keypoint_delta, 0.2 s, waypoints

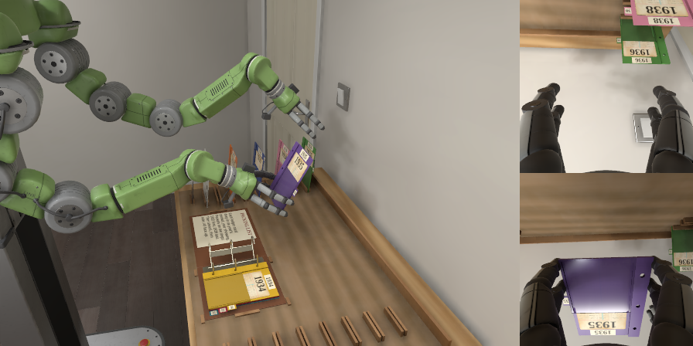R 46 543 910, 85 48 21, -23 -1 97, 122, tips 18 -70 148, 18 68 147, -18 68 147, -18 -69 147. L 150 417 1150, 66 73 18, -25 -1 97, 126, tips 18 76 146, 18 -75 146, -18 -75 146, -18 75 146. Base. Camera 719, -1 46 89, 100 1 0

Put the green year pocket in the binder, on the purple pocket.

R505485468474534509482535480t500506502i500491503m500490503r500510503 L517529545508494499508490499t500500500i500500500m500500500r500500500 B500500500
